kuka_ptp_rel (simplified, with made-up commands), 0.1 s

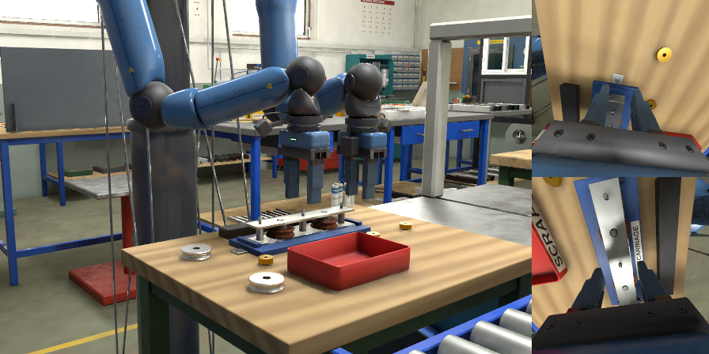R joints -35 9 98 0 -107 -55, 412 19 969, 0 0 -100, -100 -1 0, 53. L joints -7 -2 109 0 -107 -83, 418 170 958, 0 0 -100, 100 0 0, 36. Torso joints 822. Base. Camera 1235 -698 1191, -78 60 -17, 61 80 0

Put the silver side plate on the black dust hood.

R: PTP_REL {A1 0.02, A2 -0.09, A3 -0.54, A4 0.01, A5 0.63, A6 -0.02}
R: GRIP(53.7)
